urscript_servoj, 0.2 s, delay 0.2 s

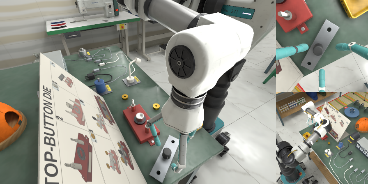R joints 109 -1 -99 91 101 -81 -26, 538 191 59, 0 0 -100, -44 90 0, 68, tips 0 -41 199, 35 20 200, -35 20 199. Torso joints 246. Base. Camera 712 309 444, -38 -65 -65, -85 52 -2
servoj([1.9040, -0.0243, -1.7311, 1.5839, 1.7671, -1.4068, -0.4542])
rq_move(155)
set_thumb([0.000, -0.041, 0.199])
set_index([0.035, 0.020, 0.200])
set_middle([-0.035, 0.020, 0.199])
set_torso([0.246])
set_base([0.000, 0.000, 0.0000])

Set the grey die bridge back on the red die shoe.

servoj([1.8931, -0.0245, -1.7404, 1.5875, 1.7528, -1.3944, -0.4498])
set_thumb([0.000, -0.040, 0.199])
set_base([0.000, 0.000, 0.0001])
